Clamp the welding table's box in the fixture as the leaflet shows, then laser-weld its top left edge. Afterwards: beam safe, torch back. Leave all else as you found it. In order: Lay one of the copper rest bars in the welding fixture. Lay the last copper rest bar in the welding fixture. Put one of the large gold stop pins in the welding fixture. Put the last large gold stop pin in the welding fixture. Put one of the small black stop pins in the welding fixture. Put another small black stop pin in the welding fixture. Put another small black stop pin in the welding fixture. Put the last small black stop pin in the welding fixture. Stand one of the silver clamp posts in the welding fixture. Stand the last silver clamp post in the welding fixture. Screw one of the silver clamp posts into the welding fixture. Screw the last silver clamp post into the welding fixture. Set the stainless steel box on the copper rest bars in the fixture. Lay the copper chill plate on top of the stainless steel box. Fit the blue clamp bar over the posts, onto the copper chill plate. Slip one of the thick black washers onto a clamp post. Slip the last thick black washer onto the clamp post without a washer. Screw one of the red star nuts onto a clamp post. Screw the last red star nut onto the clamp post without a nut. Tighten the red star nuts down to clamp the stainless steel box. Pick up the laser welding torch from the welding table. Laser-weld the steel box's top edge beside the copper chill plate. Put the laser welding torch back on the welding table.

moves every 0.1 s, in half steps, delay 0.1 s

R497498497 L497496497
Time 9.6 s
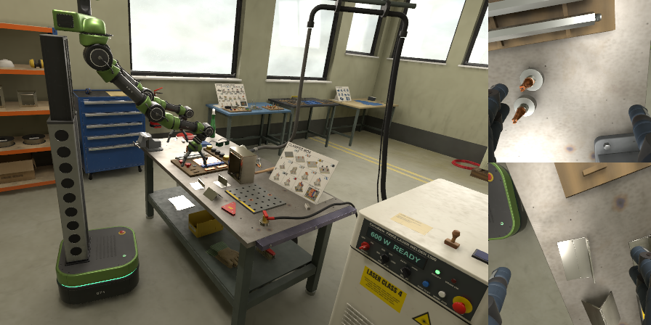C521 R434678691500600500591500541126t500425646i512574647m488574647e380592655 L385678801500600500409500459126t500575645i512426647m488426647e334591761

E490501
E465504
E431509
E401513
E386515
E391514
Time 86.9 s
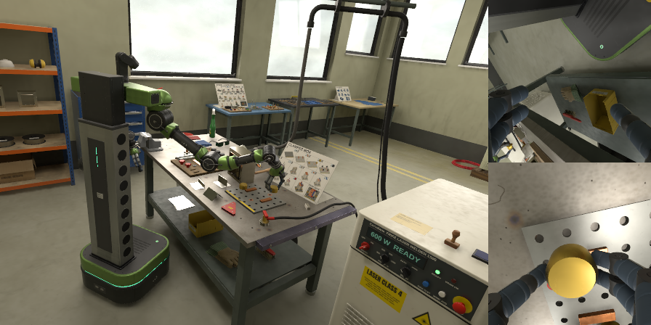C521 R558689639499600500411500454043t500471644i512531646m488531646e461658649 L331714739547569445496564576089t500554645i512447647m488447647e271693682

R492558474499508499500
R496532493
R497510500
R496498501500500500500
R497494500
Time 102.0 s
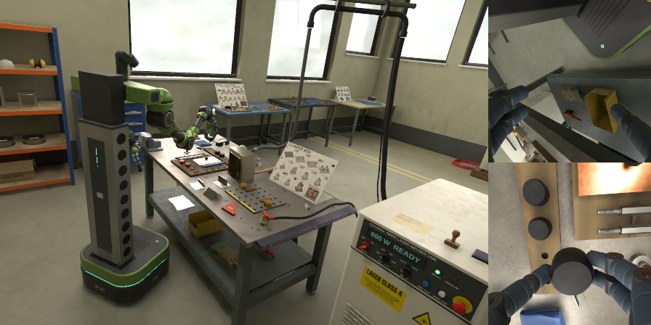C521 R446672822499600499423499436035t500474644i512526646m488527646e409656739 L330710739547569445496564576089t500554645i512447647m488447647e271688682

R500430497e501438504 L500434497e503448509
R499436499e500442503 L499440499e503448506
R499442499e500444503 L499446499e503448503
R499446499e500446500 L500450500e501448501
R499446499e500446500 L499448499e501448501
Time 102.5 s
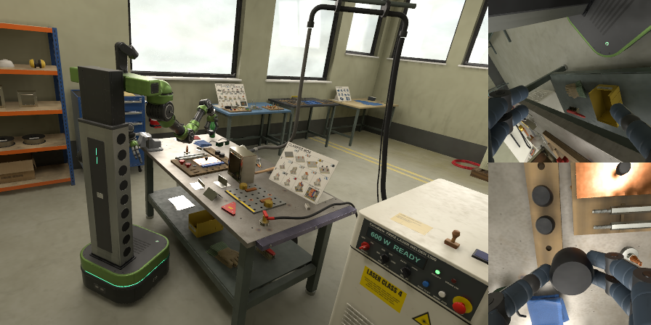C521 R446659822499600500423499436035t500474644i512526646m488527646e409645740 L330697739547569445496564576089t500554645i512447647m488447647e271677683

R500446497e500446500 L499448499e501448501
R500444497e500446500 L499446499e501448501
R500446497e500446500 L500450497e501446501
R499454499e499450499 L500458497e499446499
R499470499e499466499 L500474497e499460499
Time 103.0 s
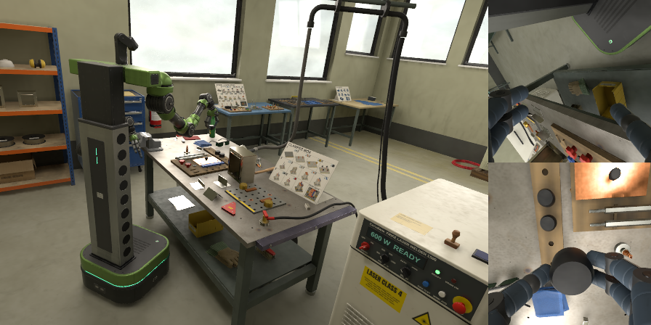C521 R446648822499600500423499436035t500474644i512526646m488527646e409634740 L331687739547569445496564576089t500554645i512447647m488447647e271666683

Rt500530487i500473490
L499496499
hold
hold
hold
R527502479501522507500
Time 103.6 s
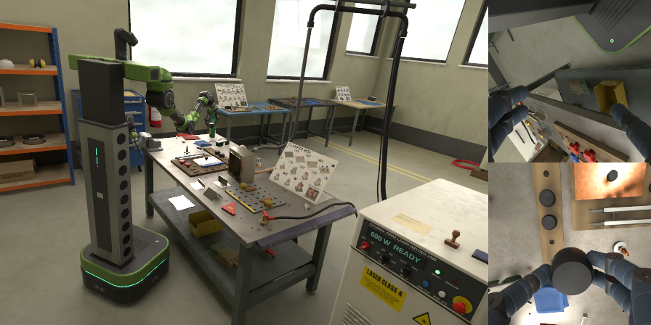C521 R446646823499600499423499436035t500474644i512526646m488527646e409632739 L330684739547569445496564576089t500554645i512447647m488447647e271663682

R557510461501544516500
R590518444501568524500
R604522435500580528500
R610522430501586527500
R613520427502590526500
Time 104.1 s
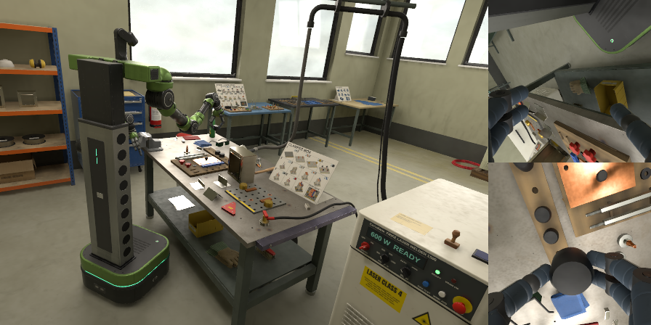C521 R460650814486599503406487469035t500474644i512526646m488527646e420630736 L331684739547569445496564576089t500554645i512447647m488447647e271663682

R612518426502590523500
R613516427502590523500
R613514427504590521500
R614514426505592520500
R614512423507592519500
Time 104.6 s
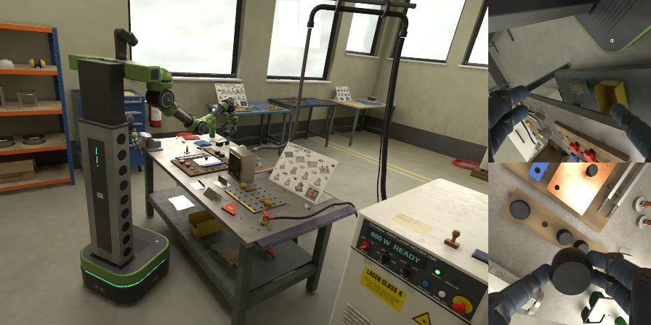C521 R484654799476595519410471531035t500474644i512526646m488527646e434627729 L331684739547569445496564576089t500554645i512447647m488447647e271663682

R615512420508592517500
R615510420508590517500
R613508418510590516500
R613508416510590516500
R610508416511592517500
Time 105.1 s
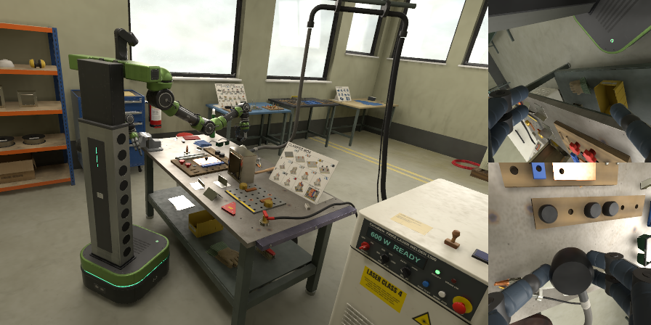C521 R509658784483590539452458577035t500474644i512526646m488527646e448623720 L331684739547569445496564576089t500554645i512447647m488447647e271663682

R608506416514590517500
R603506414515590519500
R600502414517590517500
R595502414517590517500
R591502415518590519500
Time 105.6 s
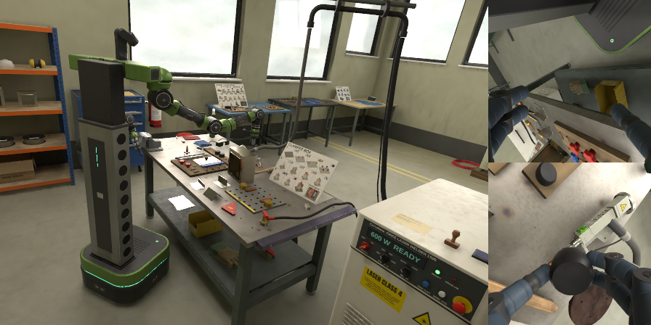C521 R532660767502585553514447583035t500474644i512526646m488527646e460617708 L331684739547569445496564576089t500554645i512447647m488447647e271663682

R584502414518590519500
R578504414518590522500
R572504414518588522500
R565506412518588524500
R558508410518588524500
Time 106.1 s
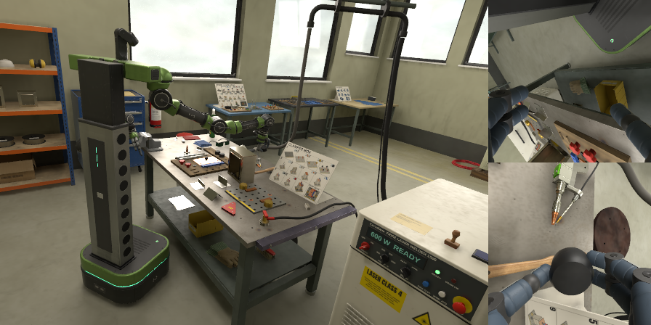C521 R550662749526580555568445548035t500474644i512526646m488527646e467613696 L331684739547569445496564576089t500554645i512447647m488447647e271663682

R550510410517588526500
R543514409515588527500
R533520410514586531500
R524524410514586534500
R514528408512586536500
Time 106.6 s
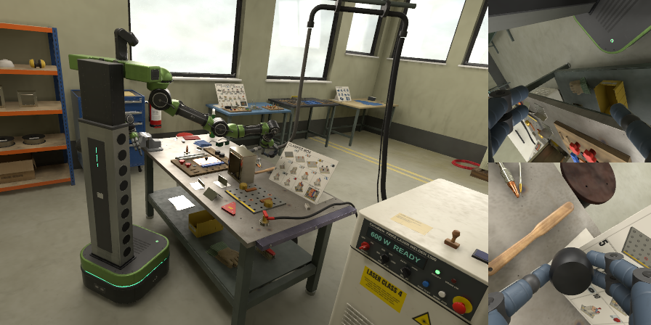C521 R561666730541581541591459490035t500474644i512526646m488527646e470614686 L331684739547569445496564576089t500554645i512447647m488447647e271663682

R504534407509586538500
R490538406508584540500
R480542408505582543500t500530488m500472489
R468548409502580542500
R458552410499580545500
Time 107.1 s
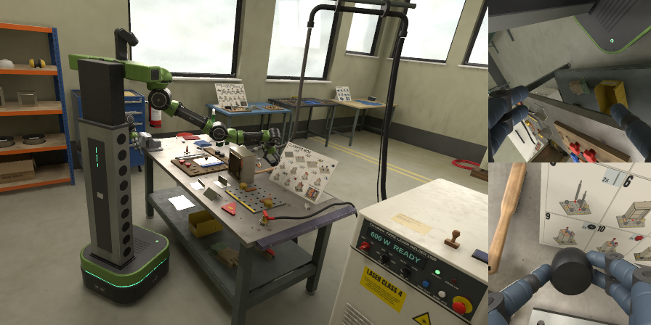C521 R561675711535591522575486435035t500474644i512526646m488527646e468620676 L331684739547569445496564576089t500554645i512447647m488447647e271663682

R442558411496580548500
R434560411494578548500
R426562418491570545500
R429560429489560541500
R446562452491542528500
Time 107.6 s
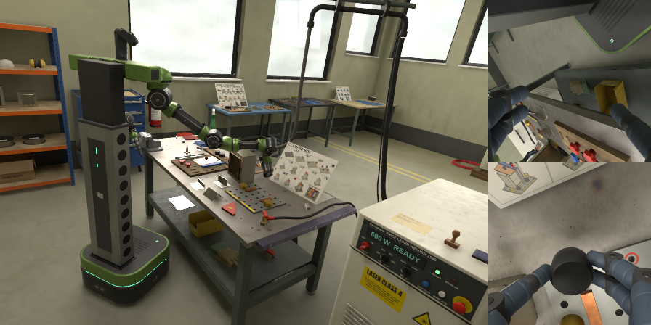C521 R548688692510599505531501405035t500474644i512526646m488527646e461631670 L331684739547569445496564576089t500554645i512447647m488447647e271663682

R467562471493524515500
R483546488
R493522496499502501500
hold
hold
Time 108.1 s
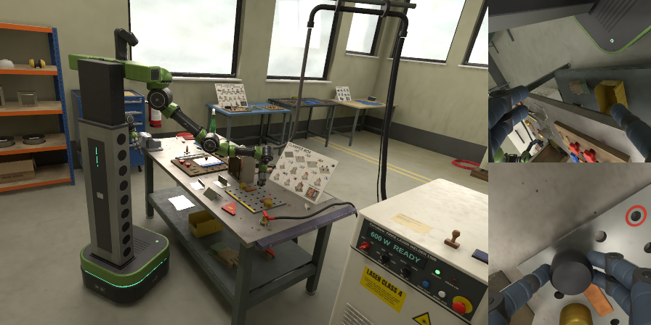C521 R543699687500600500517500401035t500474644i512526646m488527646e460633669 L331684739547569445496564576089t500554645i512447647m488447647e271663682

hold
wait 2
R497492500
R496492501
hold
hold
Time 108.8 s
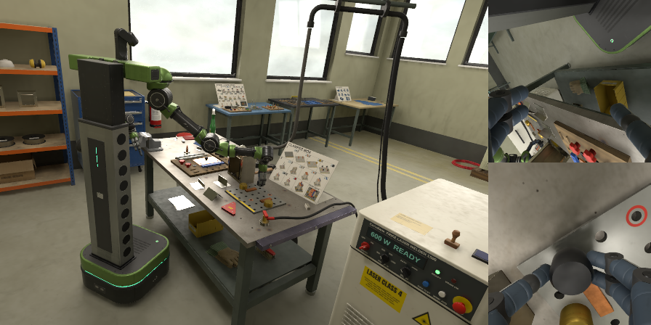C521 R543698687500600500517500401035t500474644i512526646m488527646e459634669 L331684739547569445496564576089t500554645i512447647m488447647e271663682

hold
R500506500497500500500
R501516501
R500522503497500500500
R500520503497500500500
R499518501
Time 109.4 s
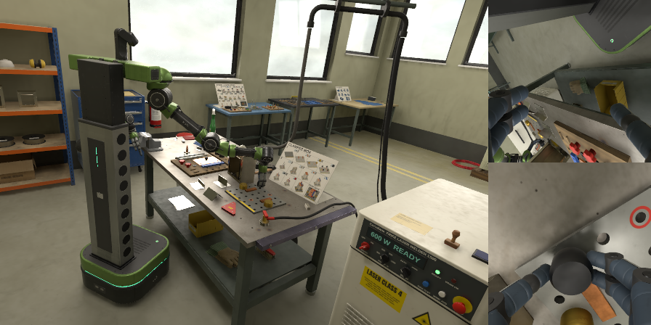C521 R543702688500600499517499401035t500474644i512526646m488527646e461632669 L331684739547569445496564576089t500554645i512447647m488447647e271663682

R499516499
R497510497
hold
hold
hold
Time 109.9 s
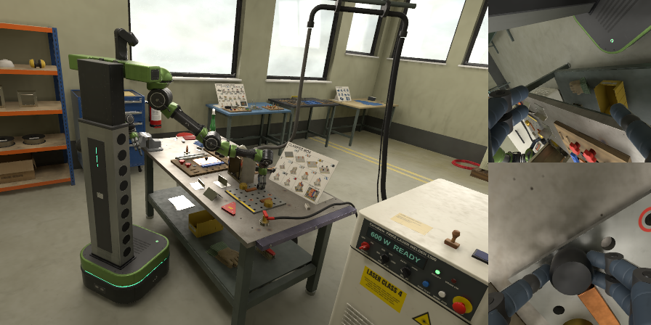C521 R543705688500600498517498401035t500474644i512526646m488527646e461631669 L331684739547569445496564576089t500554645i512447647m488447647e271663682

R497498500t500523493i500479493m500478493
Rt500508498i500493498m500492498
Rt500499500i500501500m500501500
Rt500498500i500502500m500502500
Rt500497500i500503500m500503500
Rt500497500i500504500m500504500
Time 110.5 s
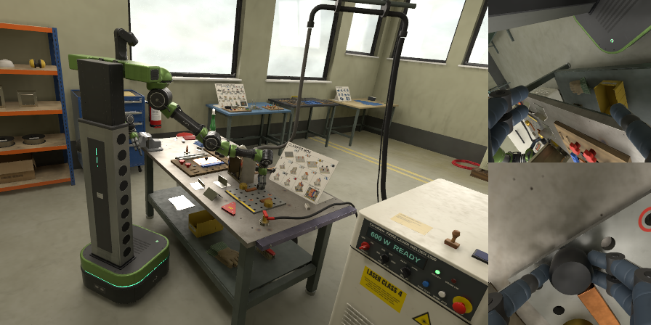C521 R543705688500600498517498401041t500471645i512529646m488529647e462631669 L331684739547569445496564576089t500554645i512447647m488447647e271663682

Rt500491500i500510500m500509500
Ri500508500m500507500
Rt500494501
hold
hold
hold
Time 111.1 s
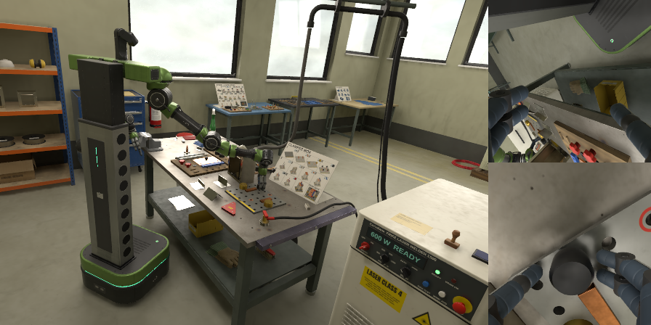C521 R543705688500600498517498401059t500461646i512537646m488537646e462631670 L331684739547569445496564576089t500554645i512447647m488447647e271663682

R497490500
R499464501
R503434509500502500500
R522414540501506499500
R538410577503510500500
R545418613503512500500
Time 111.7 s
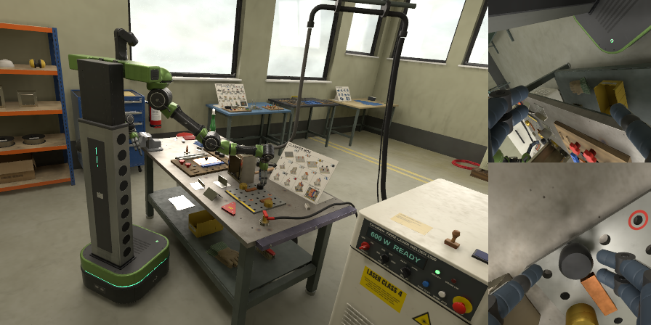C521 R546693693500600499514499401059t500461646i512537646m488537646e463629672 L331684739547569445496564577089t500554645i512447647m488447647e271663682

R537428634503512500500
R522442646503510497500
R504452651503508497500
R486466655501506499500
R472476655499504499500
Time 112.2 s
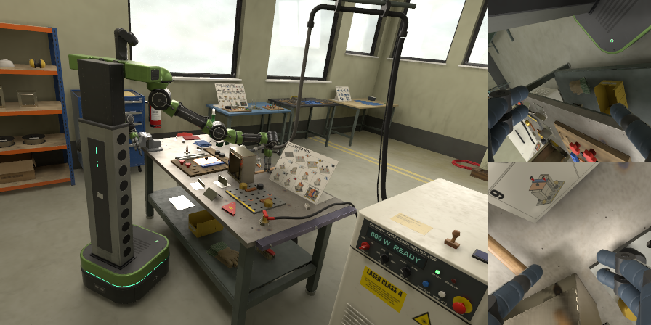C521 R551682723500600500507500400059t500461646i512537646m488537646e468617686 L331684739547569445496564576089t500554645i512447647m488447647e271663682

R455490652499504499500
R444496649497502497500
R430504643497502497500
R418508640497502497500
R407512631496502499500
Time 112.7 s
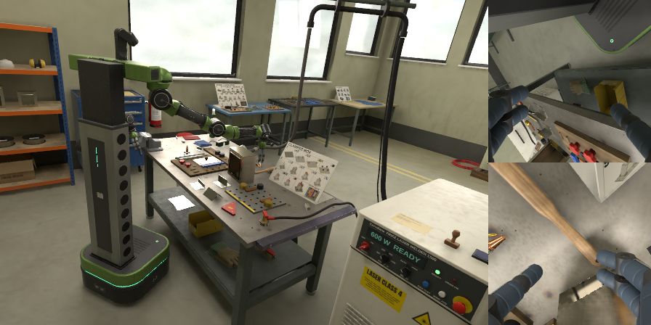C521 R540682754501600497505497400059t500461646i512537646m488537646e461619702 L331684739547569445496564576089t500554645i512447647m488447647e271663682

R400512627
R395512621497504500500
R388512617499504499500
R381510610499506499500
R377508605499506499500
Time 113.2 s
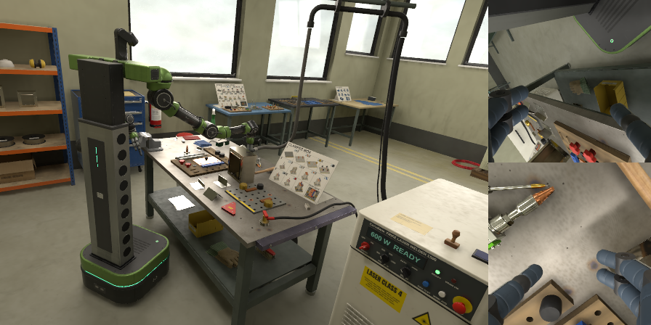C521 R518684780502600495503495400059t500461646i512537646m488537646e448629714 L331684739547569445496564576089t500554645i512447647m488447647e271663682

R372506598500508500500
R370502595503508500500
R368500591503510500500
R366498588506510500500
R368500583506510503500
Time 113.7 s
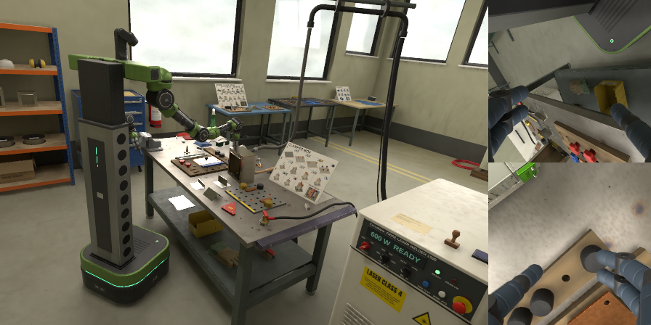C521 R491685801502600496496496400059t500461646i512537646m488537646e432637721 L331684739547569445496564576089t500554645i512447647m488447647e271663682

R376502576508510503500
R401514559506508503500
R430526540504506501500
R464522521
R484514507
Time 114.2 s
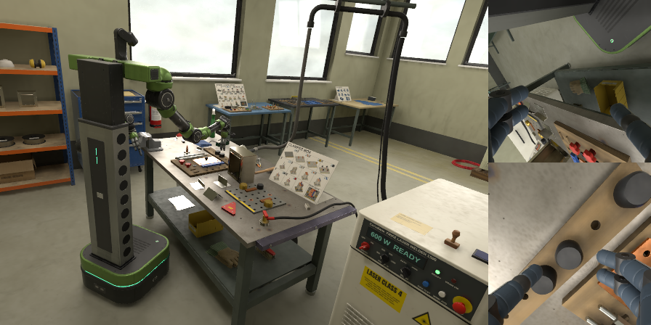C521 R472689813500600499491499400059t500461646i512537646m488537646e423641724 L330684739547569445496564576089t500554645i512447647m488447647e271663682

hold
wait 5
R500498497
hold
hold
R499530499501500501500
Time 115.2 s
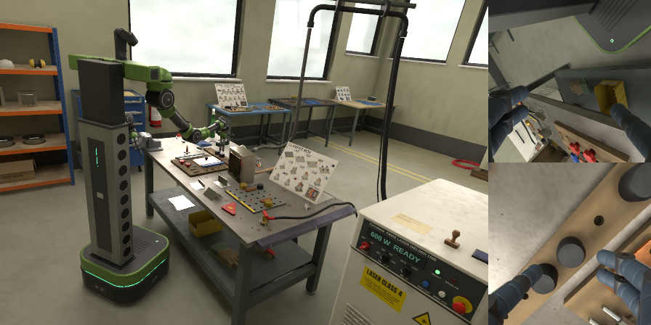C521 R472690813500600499491499400059t500461646i512537646m488537646e422641724 L331684739547569445496564576089t500554645i512447647m488447647e271663682

R497560497
R499578496
R499570496
R500546497
hold
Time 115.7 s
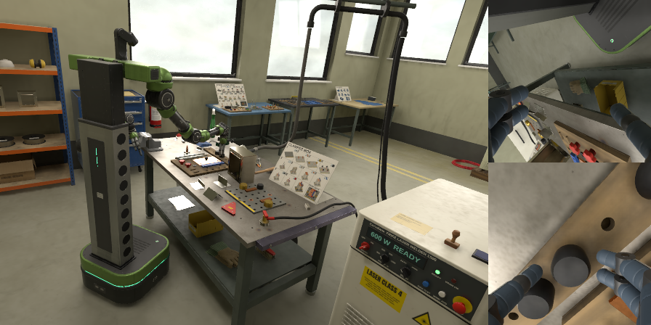C521 R471702813499600500491500400059t500461646i512537646m488537646e422642723 L331684739547569445496564576089t500554645i512447647m488447647e271663682

hold
hold
Rt500504500i500496500m500496500
Rt500505500i500495500m500495500
Rt500505500m500495500
Rt500505500i500495500m500495500
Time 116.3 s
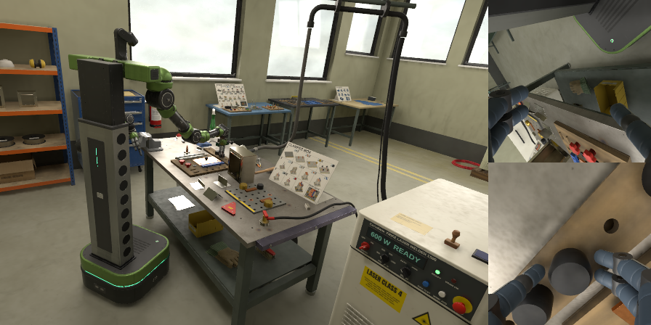C521 R472703813499600500491500400051t500466646i512533646m488533647e422642723 L331684739547569445496564576089t500554645i512447647m488447647e271663682

Rt500505500i500495500m500495500
Rt500505500i500495500m500495500
Rt500506500i500495500m500495500
Rt500501500i500495500m500495500
Ri500495500m500500499
Rt500507498i500497499m500495499
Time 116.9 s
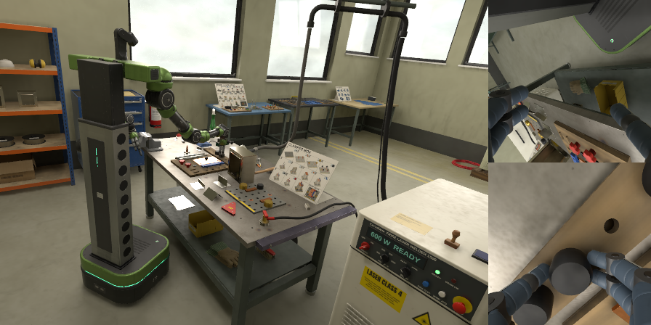C521 R472703812499600500491500400039t500471646i512526647m488528646e422642723 L331684739547569445496564576089t500554645i512447647m488447647e271663682

Rt500521493i500488496m500486496
Rt500531487i500479493m500477493
R499492499t500525491i500483495m500481495
R500464497m500480494
R507434496t500523492
R540408484499500496500t500526490i500480494m500477493
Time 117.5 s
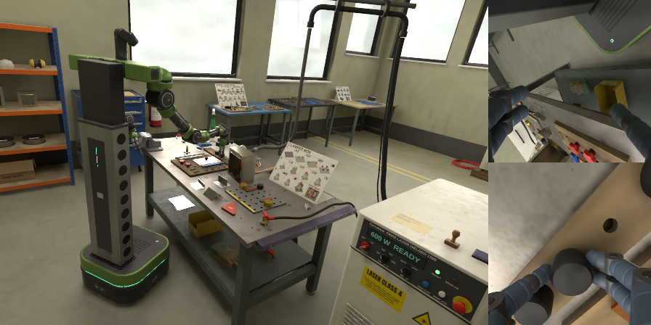C521 R472700813499600500491500400036t500474645i512526646m488528647e422642723 L331684739547569445496564576089t500554645i512447647m488447647e271663682

R575402469497502494500t500529488i500477492m500474491
R608410451494500491500t500532486i500475491m500472490
R621424441494500494500
R628436431494498494500
R627444424493500496500t500531486
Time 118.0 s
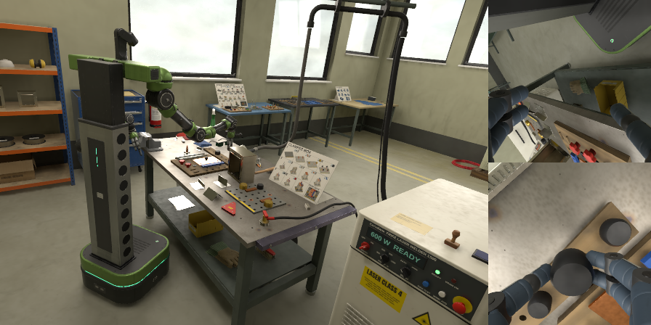C521 R493683803504600497491497400035t500474644i512526646m488528646e433636722 L331684739547569445496564576089t500554645i512447647m488447647e271663682

R624450416493498496500
R620454409
R616458402497498497500
R612462394497498497500
R605466387499498499500
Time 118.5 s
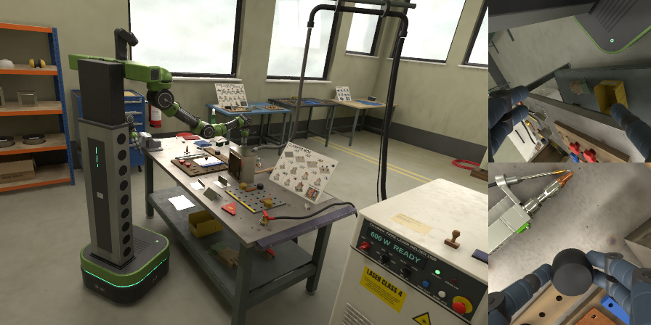C521 R518674784506600494492494401035t500474644i512526646m488528646e446628716 L331684739547569445496564576089t500554645i512447647m488447647e271663682

R600470381
R590476374499498501500
R586480370501498501500
R576484363
R569488358503498503500
